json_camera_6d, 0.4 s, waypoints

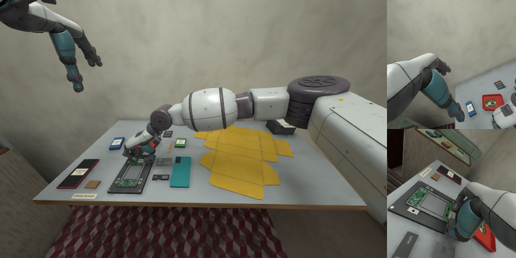R -237 144 584, -5 85 53, -100 -8 3, 13, tips 24 34 133, 26 81 135, 9 54 87. L -321 -172 391, -7 62 78, 13 78 -61, 119, tips 22 14 152, 30 -130 154, 6 -130 154. Base. Camera 1248, 0 -85 -52
{"right": {"position": [-0.237, 0.144, 0.584], "rotation": [-0.071, 0.523, -0.849, -0.996, -0.084, 0.032], "gripper": 0.013, "thumb": [0.024, 0.034, 0.133], "index": [0.026, 0.081, 0.135], "middle": [0.009, 0.054, 0.087]}, "left": {"position": [-0.321, -0.172, 0.391], "rotation": [0.989, -0.056, 0.134, 0.127, 0.782, -0.611], "gripper": 0.119, "thumb": [0.022, 0.014, 0.152], "index": [0.030, -0.130, 0.154], "middle": [0.006, -0.130, 0.154]}, "base": [0.000, 0.000, 0.000]}

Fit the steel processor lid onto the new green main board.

{"right": {"position": [-0.239, 0.142, 0.585], "rotation": [-0.132, 0.527, -0.840, -0.990, -0.116, 0.083], "gripper": 0.015, "thumb": [0.024, 0.033, 0.133], "index": [0.025, 0.083, 0.135], "middle": [0.009, 0.054, 0.092]}, "left": {"position": [-0.322, -0.172, 0.391], "rotation": [0.989, -0.056, 0.134, 0.127, 0.782, -0.611], "gripper": 0.119, "thumb": [0.022, 0.014, 0.152], "index": [0.030, -0.130, 0.154], "middle": [0.006, -0.130, 0.154]}, "base": [0.000, 0.000, 0.000]}
